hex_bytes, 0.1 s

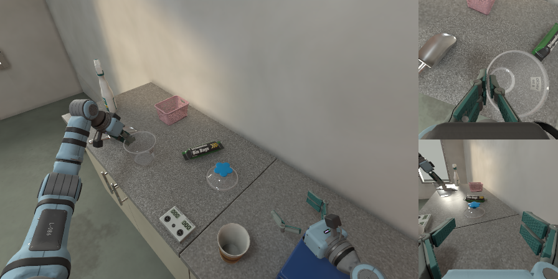R 252 549 333, -39 21 90, 91 -4 41, 120. L -308 582 634, 27 88 40, 92 -11 -38, 4. Camera 707, 2 67 74, 100 -3 0

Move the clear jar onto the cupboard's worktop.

8008007FF80080080000C7C27A582A8287F17D8FFF
